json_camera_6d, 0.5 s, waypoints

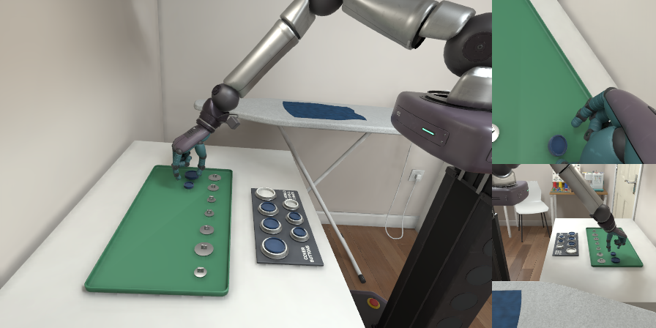R -162 28 788, -8 90 44, -85 17 -50, 28, tips 15 16 124, 15 77 125, 6 43 74, -10 40 66, -21 39 60. Camera 433, 8 -89 -44
{"arm": {"position": [-0.162, 0.028, 0.788], "rotation": [0.518, 0.412, -0.749, -0.852, 0.167, -0.497], "gripper": 0.028, "thumb": [0.015, 0.016, 0.124], "index": [0.015, 0.077, 0.125], "middle": [0.006, 0.043, 0.074], "ring": [-0.010, 0.040, 0.066], "little": [-0.021, 0.039, 0.060]}}

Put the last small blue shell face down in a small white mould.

{"arm": {"position": [-0.164, 0.052, 0.800], "rotation": [0.518, 0.413, -0.749, -0.852, 0.166, -0.497], "gripper": 0.019, "thumb": [0.015, 0.024, 0.124], "index": [0.015, 0.068, 0.125], "middle": [0.006, 0.043, 0.074], "ring": [-0.010, 0.040, 0.065], "little": [-0.021, 0.039, 0.060]}}
